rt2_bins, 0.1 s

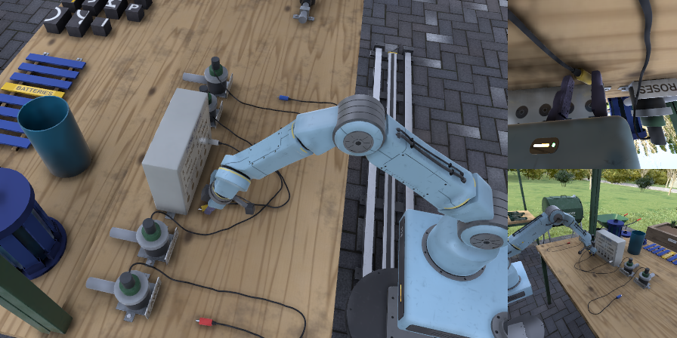R 727 31 20, 39 8 -92, -20 98 0, 28. Camera 502 574 1018, 11 -57 -81, -98 -22 2

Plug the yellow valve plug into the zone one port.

0 128 128 128 128 128 131 154
